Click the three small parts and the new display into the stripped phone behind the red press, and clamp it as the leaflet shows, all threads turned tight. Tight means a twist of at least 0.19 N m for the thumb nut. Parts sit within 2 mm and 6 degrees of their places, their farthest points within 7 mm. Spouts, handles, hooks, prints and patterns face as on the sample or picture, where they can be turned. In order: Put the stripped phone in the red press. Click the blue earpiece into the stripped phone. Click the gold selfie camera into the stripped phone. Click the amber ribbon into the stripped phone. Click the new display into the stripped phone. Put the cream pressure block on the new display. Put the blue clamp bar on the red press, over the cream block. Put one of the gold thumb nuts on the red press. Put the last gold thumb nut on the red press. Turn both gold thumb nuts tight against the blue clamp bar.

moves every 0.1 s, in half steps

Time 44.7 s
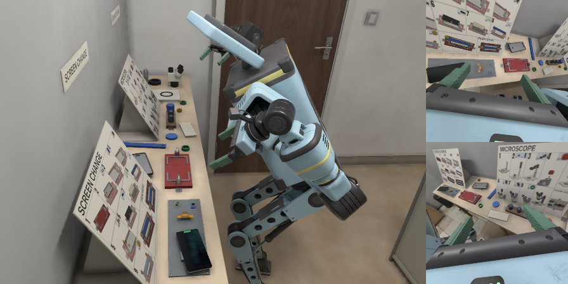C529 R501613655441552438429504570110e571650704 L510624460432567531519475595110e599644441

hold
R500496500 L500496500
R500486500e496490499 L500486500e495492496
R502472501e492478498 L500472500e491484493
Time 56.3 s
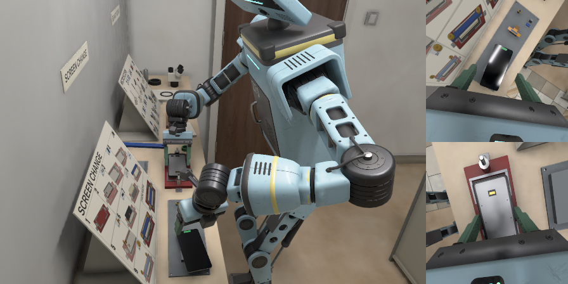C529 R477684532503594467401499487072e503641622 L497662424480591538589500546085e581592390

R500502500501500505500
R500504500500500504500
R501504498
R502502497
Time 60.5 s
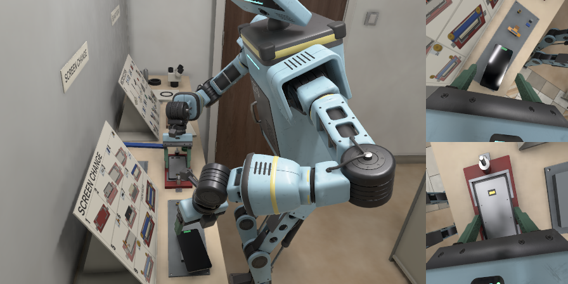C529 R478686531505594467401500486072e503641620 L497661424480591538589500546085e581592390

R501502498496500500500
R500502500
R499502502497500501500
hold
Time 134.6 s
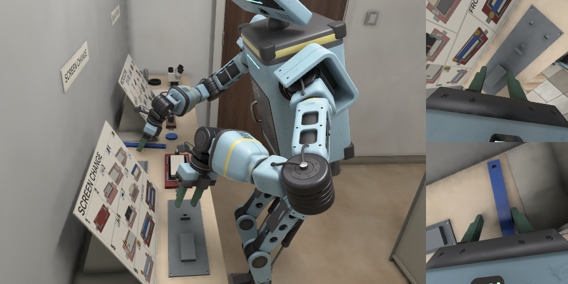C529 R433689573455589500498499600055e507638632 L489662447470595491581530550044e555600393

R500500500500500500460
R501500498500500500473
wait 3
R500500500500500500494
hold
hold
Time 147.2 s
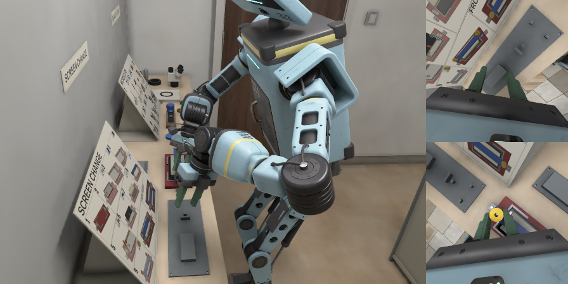C529 R481675507478591464414500551028e498640602 L489662447470595491581530550044e555600393

R498514499
R500512500
hold
R499504502500502500500
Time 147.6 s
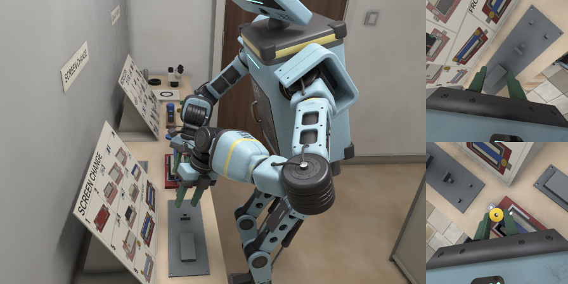C529 R481678507478591463414500551028e498641603 L489662447470595491581530550044e555600393

hold
hold
R500500500500500500500
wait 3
R500500500500500500512
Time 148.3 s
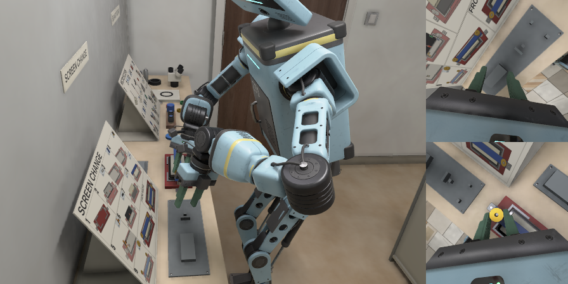C529 R481678507478590463414500551028e499641603 L489662447470595491581530550044e555600393

hold
hold
R500500500
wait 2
R500476504
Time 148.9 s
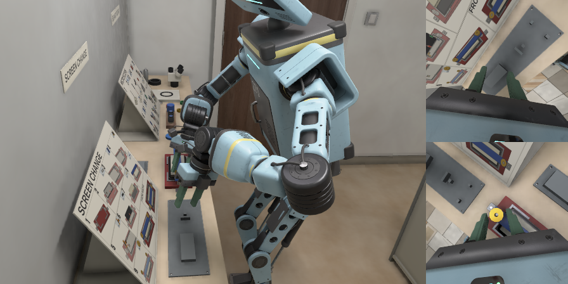C529 R481678507478590463414500551040e499641603 L489662447470595491581530550044e555600393

R497450512500500500505
R496436535503502499500
R494436559504504498500
R491456583505504499500
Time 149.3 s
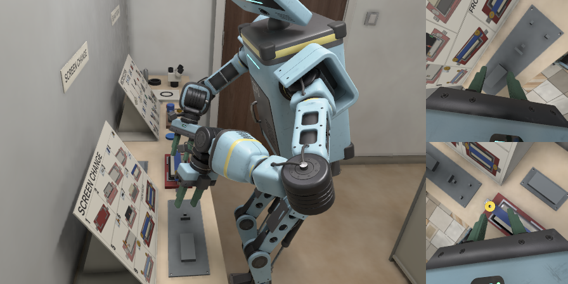C529 R480664517478591465415500553045e495637607 L489662447470595491581530550044e555600393

R489478600507506500500
R487490606505506499500
R487492606505506499500
R489492607507506500500
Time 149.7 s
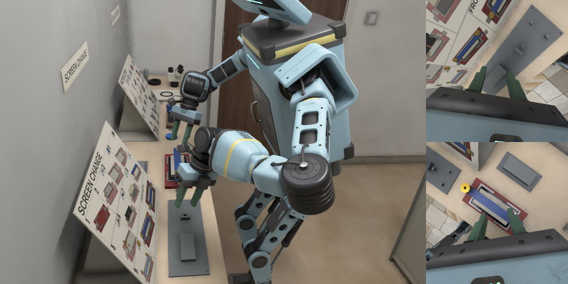C529 R477661540477593470418498557045e498633627 L489662447470595491581530550044e555600393

R489494607507506500500
R489494607505506499500
R488492604505506499500
R488492604507506500500
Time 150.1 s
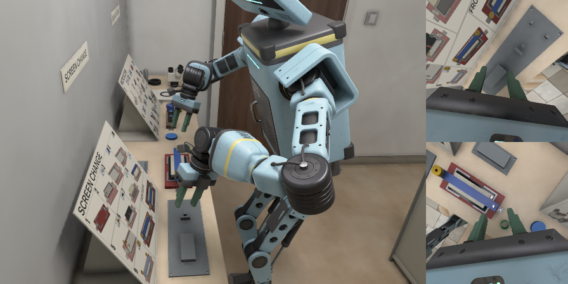C529 R474659563477594475420496560045e505624647 L489662447470595491581530550044e555600393

R488494604507506500500
R489496607506506497500
R487496606506506497500
R488500604506506497500
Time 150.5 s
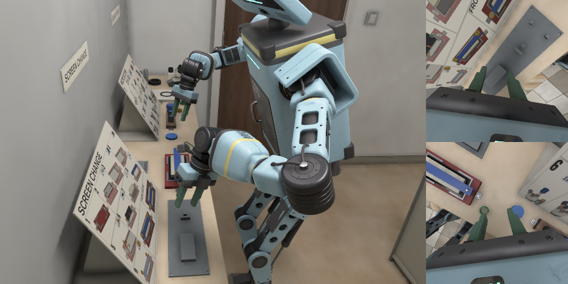C529 R472658586477595481423494564045e517611664 L489662447470595491581530550044e555600393

R489502607507506495500
R489504607507506492500
R490504605506506490500
R490506605506506490500
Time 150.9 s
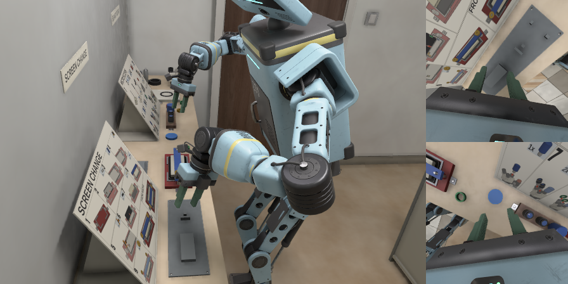C529 R470659610483598487426496567045e528595674 L489662447470595491581530550044e555600393

R490510605508508491500
R489510602508508491500
R490510605506506490500
R489510607506506490500
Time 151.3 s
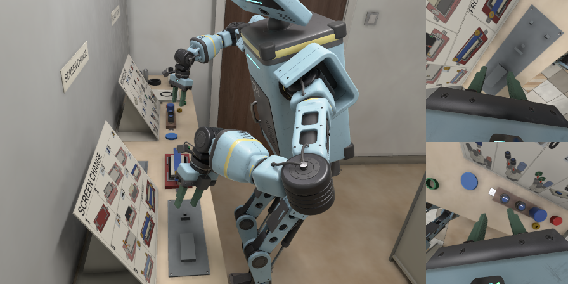C529 R467661634489599492430498571045e535584678 L489662447470595491581530550044e555600393

R490510605508506491500
R490510605508506491500
R489512602506506490500
R490524601505506491500
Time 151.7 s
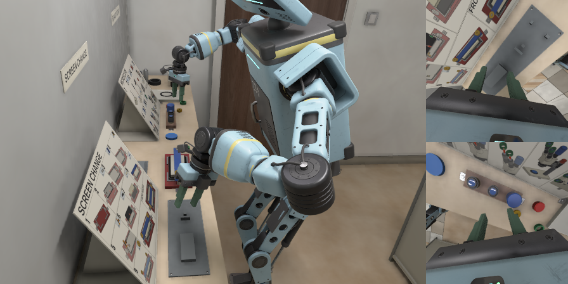C529 R465664657496600497433500574045e536580678 L489662447470595491581530550044e555600393

R490540593507506492500
R492562574506506494500
R493574552
R494566534503502499500
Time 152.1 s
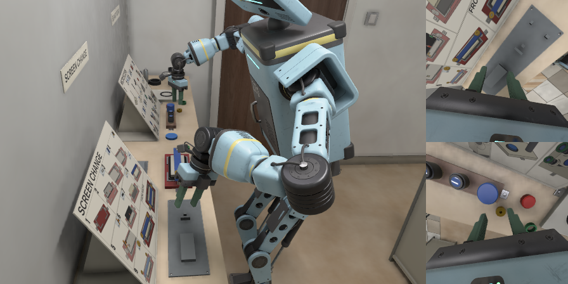C529 R464675671500600500435500576045e534587677 L489662447470595491581530550044e555600393

R498546520
R498524508
hold
hold
hold
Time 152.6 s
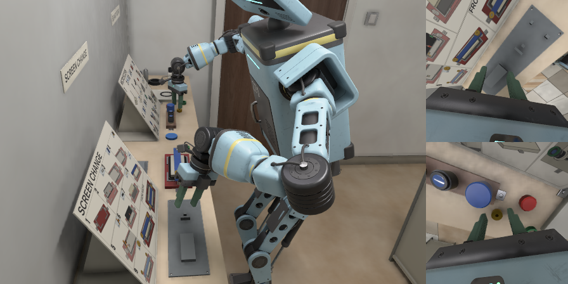C529 R464682674500600501435499576045e532592676 L489662447470595491581530550044e555600393

hold
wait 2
R509512505
R516522509
R514524508
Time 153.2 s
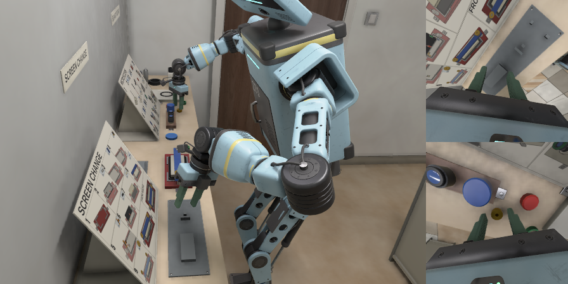C529 R466684675500600501435499576045e533592676 L489662447470595491581530550044e555600393

R507520504
R502520501
R500520500e490506497
R500520500e490504497
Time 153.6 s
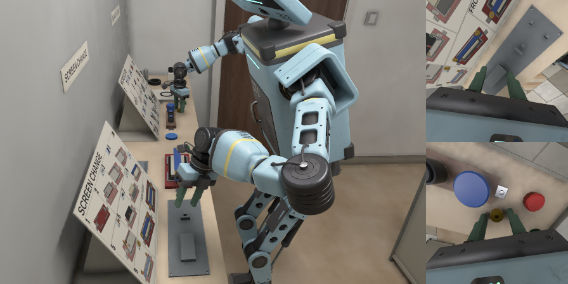C529 R467689675500600501435500576045e532593676 L489662447470595491581530550044e555600393

R499514502e497508498
R502510501
hold
hold
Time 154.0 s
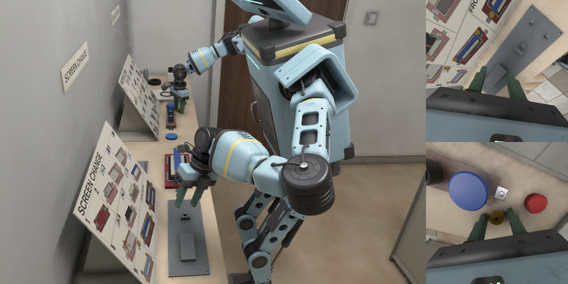C529 R466690675500600501435499576045e532594676 L489662447470595491581530550044e555600393

R500504500500500500479
hold
R500504500
hold
hold
R500504500500500500495
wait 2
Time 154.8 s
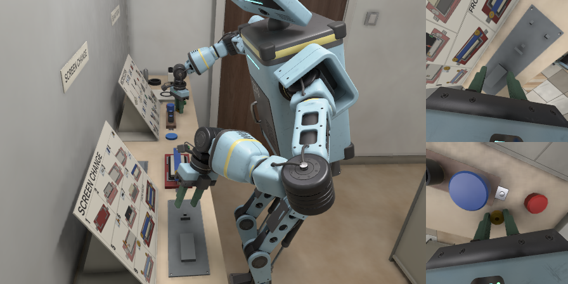C529 R467690675500600501436500576028e532594676 L489662447470595491581530550044e555600393

R507478500500494500500 L498500508502490501500
R513450498500486500500 L494500518505482503500
R517420491502480501500 L495500525509474505500
R518408476500478500500 L496502528510468506500
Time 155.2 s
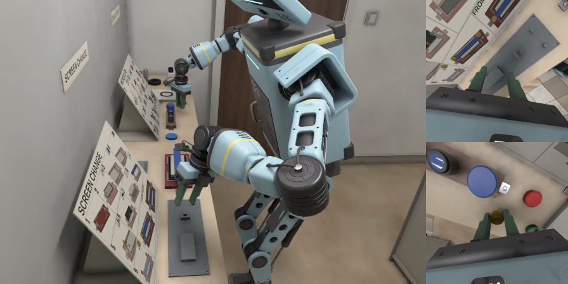C529 R468683675500600501430499572028e535586678 L488662450469595491575530559044e552603394

R513416457500478500500 L494502531510466506500
R506436441502476501500 L491502532510466506500
R501462445503472502500 L491500532510466506500
R501480454507466504500 L494500531510466506500
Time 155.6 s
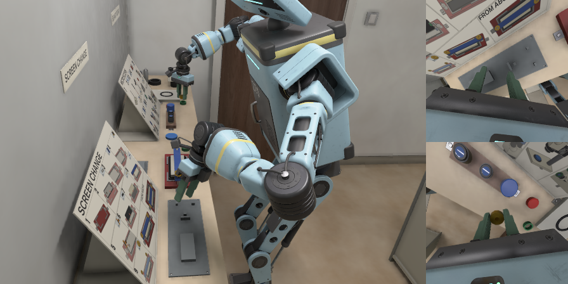C529 R470666665499600502419498558028e538577679 L487662456468594490556527578044e547609398

R500492456508464507500 L494500531512466507500
R499494453508464507500 L494502531512466507500
R500494452506464506500 L493502533510466506500
R500496452506466506500 L491502532510466506500
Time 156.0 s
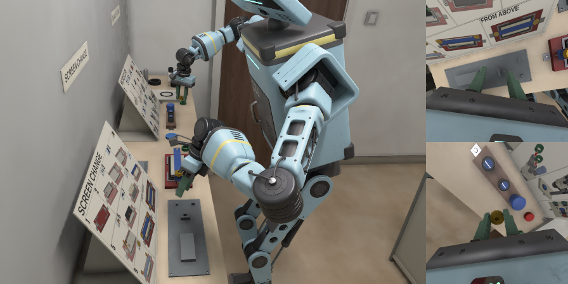C529 R470664653493599507405491530028e538577679 L485662464465593490529521593044e543616403

R500496452508466507500 L492502530510466506500
R498496451509464505500 L494502531510468506500e478524526
R498494451509464505500 L495502532510468506500
R498494451506464506500 L494502531510466506500
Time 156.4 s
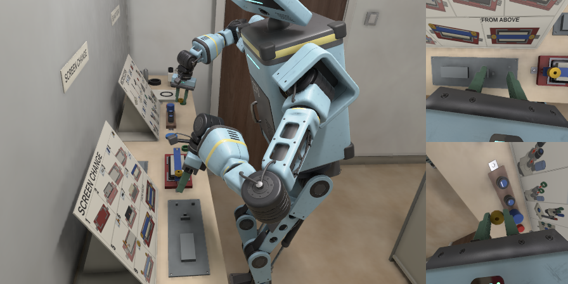C529 R470663642486599510401486503028e536581678 L484663471464592488504514599044e538622409

R500496452506464506500 L493504533511466504500
R500496452508464507500 L494504531511466504500e476520530
R499496449508464507500 L494504531512466500500e468506528
R499496449508464507500 L495504532510466494500e462500529
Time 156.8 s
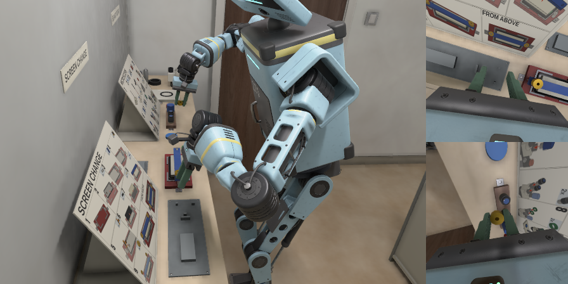C529 R470662631479597510405482475028e534586677 L482664478465593487477505597044e532627415

R498496451509466505500 L496506530509466492500e461500531
R499498449509466505500 L496506530509466492500e462500529
R499498449506464506500 L497506533509466492500e465498528
R499498449506464506500 L497504533511466493500e468496528
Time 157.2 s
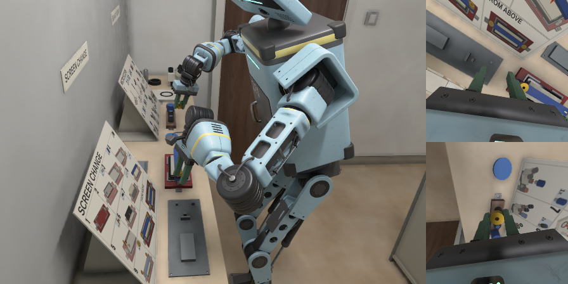C529 R470662620472596509416480449028e530593675 L482665485475596486453501588044e524626422

R500500447506464501500 L497506533511466493500e472494525
R501502445505464496500 L497508533509466492500e473496523
R501500445505464491500 L495506532509466492500e473492523
R504502445503466490500 L497508533512466491500e476494521
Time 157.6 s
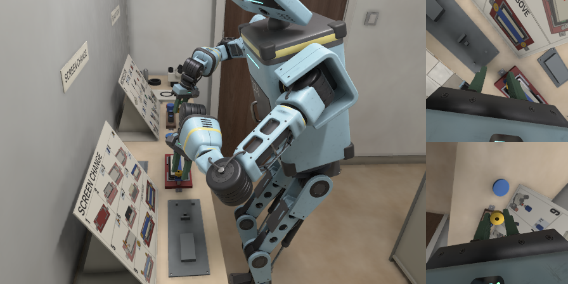C529 R470662608473596505433485427028e524602671 L481666493484598488432498573044e518625428

R504502445503466490500 L497506533511466493500e477492519
R504502445505464491500 L497506533509466492500e479492520
R504504445505464491500 L496506535511466493500e481494521
R503504446503464490500 L497506533511468493500e488504521
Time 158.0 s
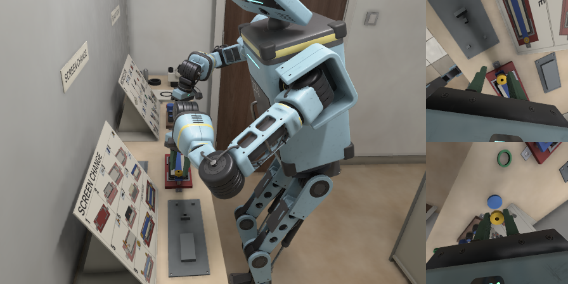C529 R471662596479598501454491412028e516610664 L480668500492599493415497553044e513624432

R504504445503464490500 L497506533509468492500e493512524
R504504445505464491500 L495504529509470492500
R506506446505464491500 L495504525507476495500
R504504445503464490500 L497504517505484496500
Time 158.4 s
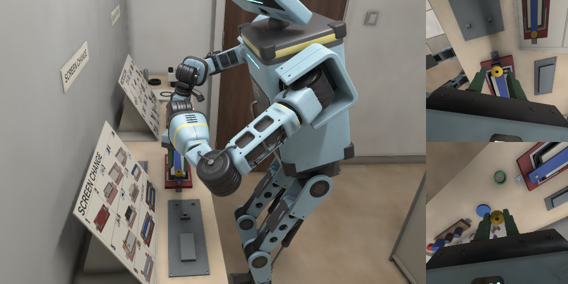C529 R472664583486599499480496402028e508617655 L479669506499600499405499533044e512626437

R503504446503466490500 L499502509503492499500
R505504447505466491500
R504504445504464493500
R503504446503464490500
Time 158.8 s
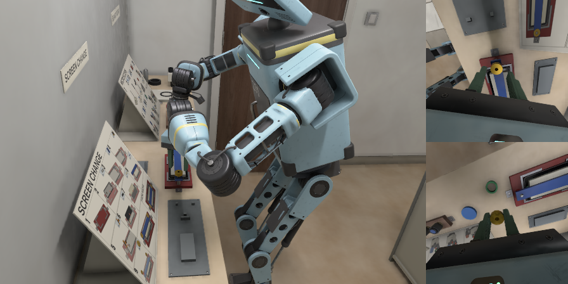C529 R472665572493600499507500400028e500620645 L479669508499600500404499529044e512627438

R506506450503464490500
R504510454504466493500
R504522454504468493500
R502534453501472494500
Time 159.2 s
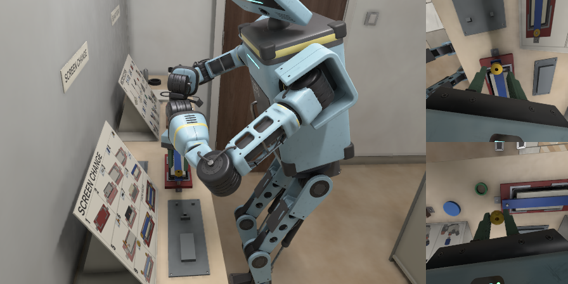C529 R473667562498600501530501405028e493622634 L479669507499600500404499529044e512627438

R500540463499482497500
R500540479500488500500
R501526491
hold
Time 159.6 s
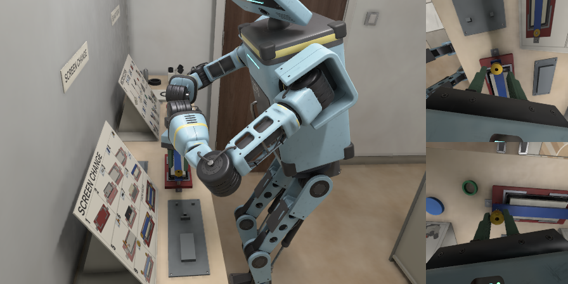C529 R474675555500600502542501409028e493625629 L479669507499600500404499529044e512627438

hold
hold
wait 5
R503506502
R506514501
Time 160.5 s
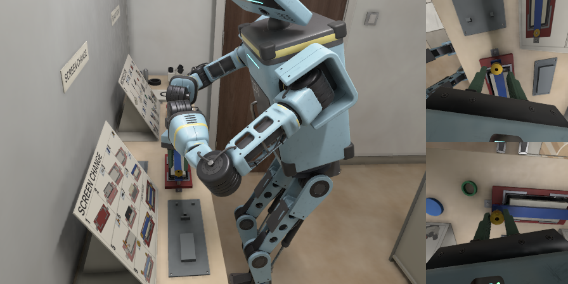C529 R474676556500600502542501409028e493625629 L479669507499600500404499529044e512627438

R504516500
R500514500
R500508500
hold
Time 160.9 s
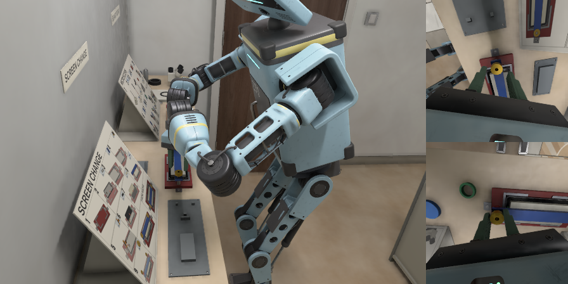C529 R475679556500600501542501409028e494626629 L479669507499600500404499529044e512627438

hold
L501514498
L501528498
L501530498
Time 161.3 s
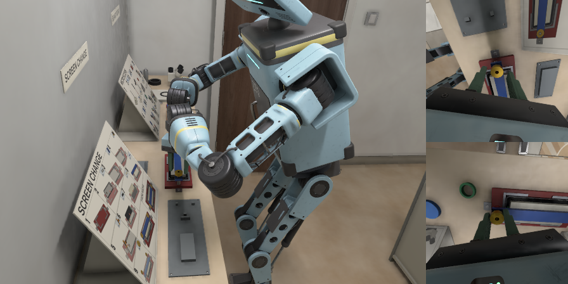C529 R475679556500600501542501409028e494626629 L479673507499600500404499529044e513628438

L500524500
L500514500
hold
hold
R500500500499500502490 L500500500500498500476
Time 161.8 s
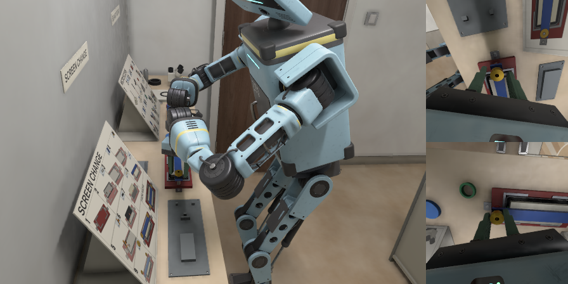C529 R475679556500600501542501409028e494626629 L479675507499600500404499529044e514629438

hold
hold
hold
R500500500500508500500 L502500501500508500500
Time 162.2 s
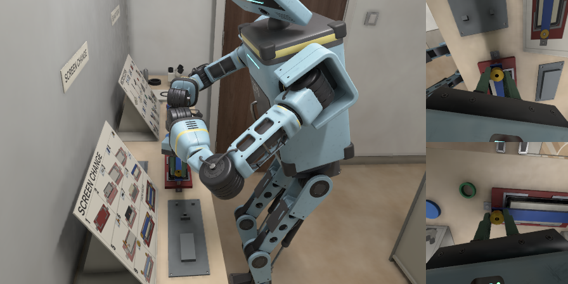C529 R475679556500600501542501409027e494626630 L479675507499600500404499528027e514629438

R499500502498546499500 L502500501498548499491
R499500502498588499500 L502500501498588499500
R499502502500606500500 L502500501499606497500
R499502502499612502500e525536489 L502500501499612497500
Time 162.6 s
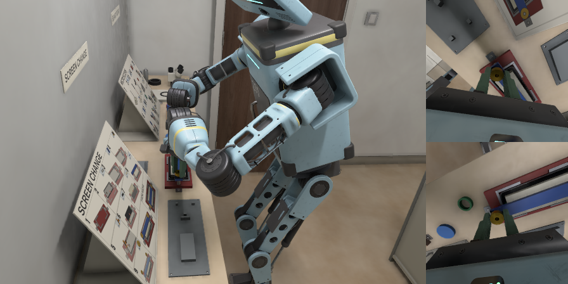C529 R475679555500600501490501401027e496630628 L479675507499600500433500574027e511625436

R498502503497612501500 L502500501498612499500
R498502503497612501500 L502500501498610499500
R497502505499610502500e531534486 L503500499498610499500
R499502506499610502500 L503500499498610499500
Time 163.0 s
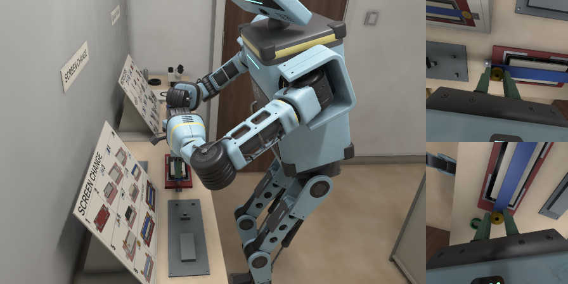C529 R475679555500600501419501441027e502638625 L479675507499600500510500599027e508618435

R499502506499612502500 L503500499498610499500
R499502506499610502500e535538479 L503500499498608499500
R499502509500606500500 L503500499498606499500
R499502509500604500500 L501500498497604501500e485468498
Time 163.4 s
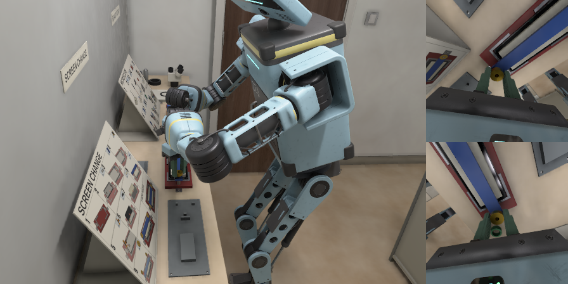C529 R474679555500600500400500509027e509646620 L479675507499600500573501568027e505612434

R499502509502602501500e521516487 L501500498497600501500
R499502509502600501500e508504498 L501500498497600501500
R500502507501600498500e500498504 L501500498497600501500
R502502508501602498500e496496507 L501500498499600502500
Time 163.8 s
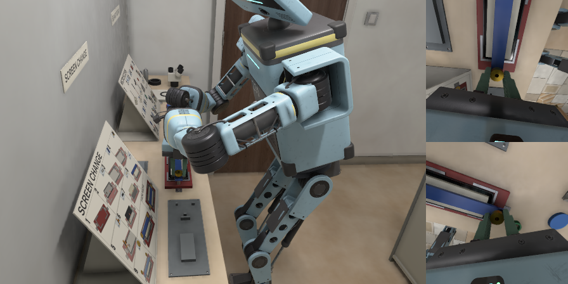C529 R474679555500600500442500581027e512648617 L479676507499600500599501489027e502606434

R502502508501602498500e496496507 L501500498500600500500
R502504508501600498500e503502502 L500500500499602502500
R502504508501600498500e504504500 L500500500499600502500
R500504507501602498500e501500503 L500500500500600500500
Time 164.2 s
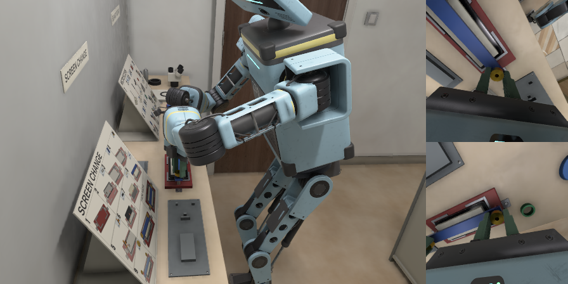C529 R474679555500600501514499599027e512648617 L479676507499600500564500423027e500601435

R501504505500600500500e499498506 L500500500500600500500
R501504505498600499500e502500504 L500500500500600500500
R501504505498596499510e505502503 L500500500500598500510
R501504505500566500500 L499500502500566500500
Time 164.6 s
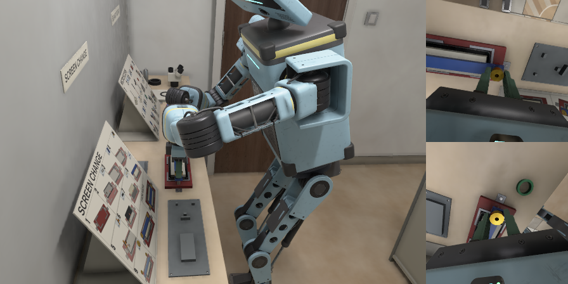C529 R474679555500600501572499569030e512648618 L479676507499600500504500400027e498597436

R501500503500526500500e501500503 L499500502500526500500
hold
R499500497500496500500 L498500499500498500500
R498498496499462502500e467466529 L500498500500462500500
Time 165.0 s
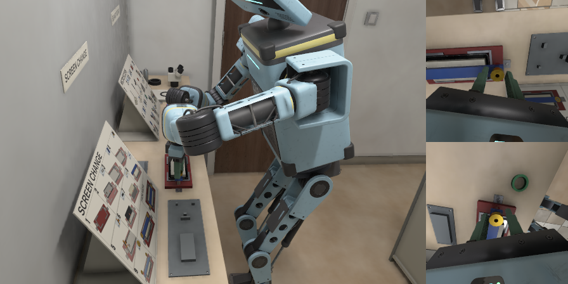C529 R475679556500600501585499553037e512648618 L479676507499600500483500401037e498596436

R499498495499418502500e428424558 L500500500500418500500
R501498498500394500500e419406557 L500500500500394500500
R502500501501390498500 L500502500500390500500
R502498501501388498500 L500500500499390502500
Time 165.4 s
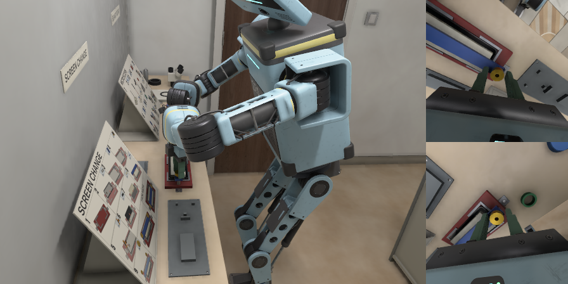C529 R474679556499600501529499596037e498632628 L479675507499600500552500415037e500600435

R503500499501388498500 L500500500500390500500
R500500500500388500500 L500500500500390500500
R498500499500390500500 L498502499500390500500
R500500500501390498500 L500500500499388502500
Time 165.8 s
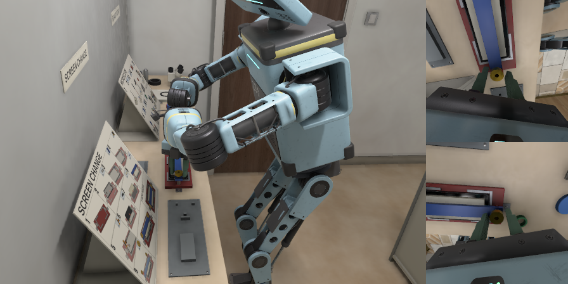C529 R474679556500600501449499586037e493625630 L479676507499600499598500480037e502606434

R500500500501390498500 L501500498499388502500
R500500500500390500500 L500500500500390500500
R501500498500390500500e481466505 L500500500500390500500
R501500498500390500500 L500500500499390502500
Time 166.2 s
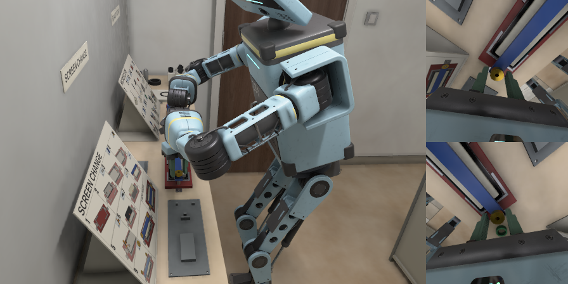C529 R475679556500600501404500529037e489619631 L479675507500600499586501552037e505612435

R500498500500390500500 L500502500499392502500e512522500
R500500500500388500500 L500502500502390501500
R501500498500390500500 L500500500502390501500
R501500498500390500500 L500500500500390500500
